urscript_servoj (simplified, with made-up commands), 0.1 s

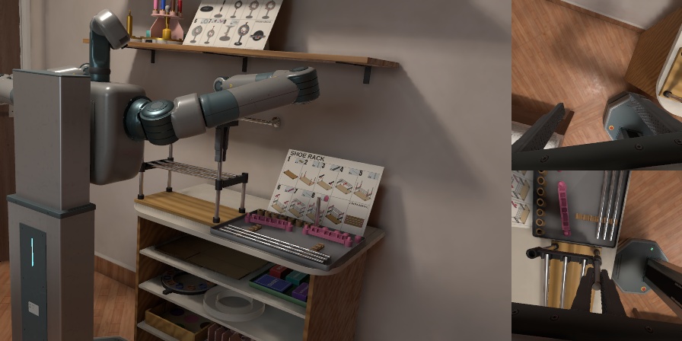R joints 118 49 -105 134 -72 82 -6, 427 -211 265, 0 1 -100, -100 5 0, 15. L joints 93 84 -75 122 -80 104 -118, 419 481 260, 0 0 -100, 39 -92 0, 128. Torso joints 665. Base. Camera -956 -1132 602, 85 47 -22, 50 -86 8
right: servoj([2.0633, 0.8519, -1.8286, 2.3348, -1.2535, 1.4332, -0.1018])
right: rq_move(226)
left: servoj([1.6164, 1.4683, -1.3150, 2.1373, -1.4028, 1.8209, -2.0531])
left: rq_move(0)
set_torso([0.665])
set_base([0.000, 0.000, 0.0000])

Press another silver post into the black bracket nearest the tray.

right: servoj([2.0489, 0.8460, -1.8391, 2.3412, -1.2786, 1.4277, -0.0818])
right: rq_move(184)
set_base([0.000, 0.000, -0.0003])
